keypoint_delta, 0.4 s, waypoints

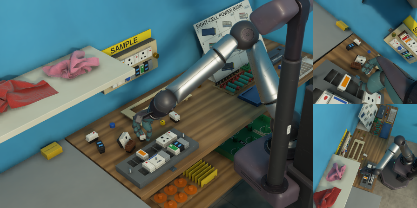R -106 1051 1295, -1 100 0, -68 -1 73, 31, tips 15 24 124, 23 70 125, 7 70 125, -10 40 66, -21 39 60. Base. Camera 1148, -3 57 82, 100 5 0

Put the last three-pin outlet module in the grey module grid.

R491502522476500454475498531t500483500i500516500m500516500r501500500l500500500 B499499500
